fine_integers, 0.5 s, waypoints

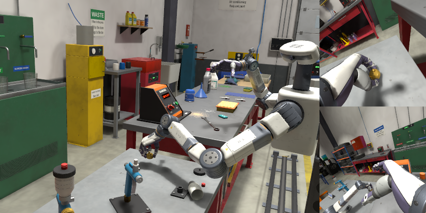R 451 -77 470, -1 90 -43, 94 16 31, 96, tips 15 -12 123, 21 106 124, 4 106 125, -13 107 122, -28 104 102. L 668 275 49, 2 -14 -99, -93 -37 4, 28, tips 15 -25 124, 24 -67 125, 6 -67 126, -10 -41 57, -22 -41 51. Base. Camera -90 1501 654, 49 -84 -24, -86 -51 5
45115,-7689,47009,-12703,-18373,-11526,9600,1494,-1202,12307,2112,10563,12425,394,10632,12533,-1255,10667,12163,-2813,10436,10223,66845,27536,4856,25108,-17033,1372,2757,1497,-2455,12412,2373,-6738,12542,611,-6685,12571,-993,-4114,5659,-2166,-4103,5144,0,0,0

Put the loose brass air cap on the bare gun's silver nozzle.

45117,-7698,47011,-12712,-18373,-11526,9600,1492,-1200,12307,2112,10562,12425,393,10631,12533,-1256,10666,12164,-2813,10435,10224,60333,35195,5154,25492,-12378,3803,1275,1597,-4655,11812,2239,-5773,12260,602,-5590,12181,-1008,-4275,5594,-2131,-4118,5117,17,-69,-2
